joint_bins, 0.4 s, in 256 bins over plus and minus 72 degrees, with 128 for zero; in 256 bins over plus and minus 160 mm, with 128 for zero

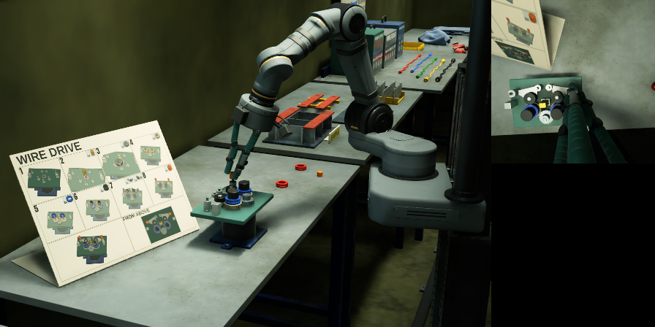R joints 46 -90 14 107 -34 54 14, 501 104 144, 34 -2 -94, 44 -88 17, 18. Torso joints 716. Base. Camera 181 1736 699, 17 -94 -31, -98 -18 1

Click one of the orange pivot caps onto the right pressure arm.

135 121 133 125 128 126 129 19 128 128 128 128
